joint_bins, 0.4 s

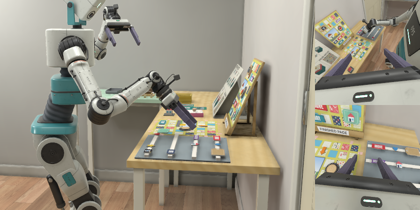R joints 21 40 -27 116 13 -85 53, 551 -315 864, 65 -21 -73, -31 -95 -1, 80. L joints 66 65 -12 131 -58 88 2, 316 153 1198, 27 -71 -65, -94 -33 -2, 128. Torso joints 353. Base. Camera 110 -1852 1236, 18 97 -18, 98 -18 0

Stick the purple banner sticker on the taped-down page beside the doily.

109 154 143 121 143 160 125 159 129 128 128 128 128 128 128 255 127 128 128 128
